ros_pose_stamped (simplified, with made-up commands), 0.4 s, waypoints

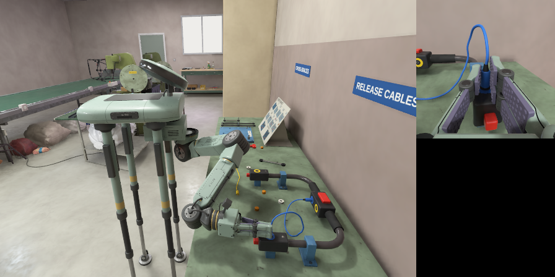R 504 -594 107, 95 -32 3, -32 -95 3, 12. Base. Camera 314 -1156 633, 2 93 -36, 100 -3 -2
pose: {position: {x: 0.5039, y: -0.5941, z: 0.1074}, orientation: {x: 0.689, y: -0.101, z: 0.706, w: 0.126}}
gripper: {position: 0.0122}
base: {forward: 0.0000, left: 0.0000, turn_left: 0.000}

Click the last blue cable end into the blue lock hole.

pose: {position: {x: 0.5048, y: -0.5942, z: 0.0944}, orientation: {x: 0.698, y: -0.107, z: 0.698, w: 0.121}}
gripper: {position: 0.0004}
base: {forward: 0.0002, left: -0.0001, turn_left: 0.000}
